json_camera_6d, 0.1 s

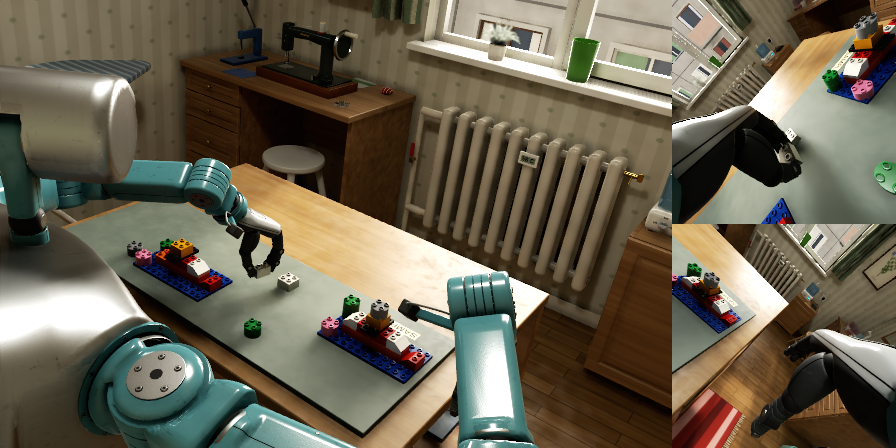R 193 220 883, -10 88 47, 61 -32 73, 96, tips 15 -12 123, 21 106 124, 4 106 125. L -145 84 1237, -8 88 47, -75 25 -61, 26, tips 15 -27 124, 20 -67 125, 4 -68 125. Camera 750, 9 -88 -47
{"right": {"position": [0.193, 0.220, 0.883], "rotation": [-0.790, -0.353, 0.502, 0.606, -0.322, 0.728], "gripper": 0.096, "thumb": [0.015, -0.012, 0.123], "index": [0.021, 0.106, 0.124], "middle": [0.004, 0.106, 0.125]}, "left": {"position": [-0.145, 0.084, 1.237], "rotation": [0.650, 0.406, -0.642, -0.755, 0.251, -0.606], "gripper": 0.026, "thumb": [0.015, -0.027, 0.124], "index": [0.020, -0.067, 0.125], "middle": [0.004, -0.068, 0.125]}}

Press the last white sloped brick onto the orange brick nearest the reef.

{"right": {"position": [0.193, 0.220, 0.883], "rotation": [-0.790, -0.352, 0.502, 0.606, -0.321, 0.728], "gripper": 0.096, "thumb": [0.015, -0.012, 0.123], "index": [0.021, 0.106, 0.124], "middle": [0.004, 0.106, 0.125]}, "left": {"position": [-0.192, 0.051, 1.246], "rotation": [0.695, 0.393, -0.602, -0.713, 0.268, -0.648], "gripper": 0.011, "thumb": [0.018, -0.051, 0.116], "index": [0.020, -0.049, 0.119], "middle": [0.004, -0.059, 0.122]}}
